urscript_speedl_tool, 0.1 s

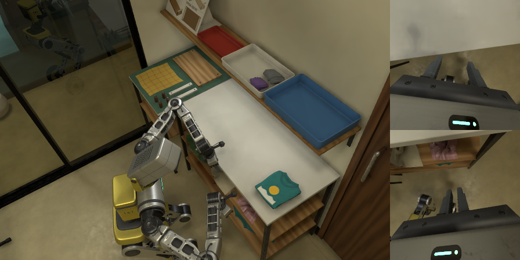R -3 1518 751, 24 95 19, 63 0 -78, 12. L -35 1518 1033, 31 95 6, 19 0 -98, 60. Base. Camera 2331, -8 76 65, 99 11 0

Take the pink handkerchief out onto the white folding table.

speedl(in_tool([-0.011, 0.000, 0.032, 0.00, 0.00, 0.00]), a=5) # right
rq_move(226) # right
speedl(in_tool([-0.010, 0.000, 0.029, 0.00, 0.00, 0.00]), a=5) # left
rq_move(117) # left
set_base([0.000, 0.000, 0.00])
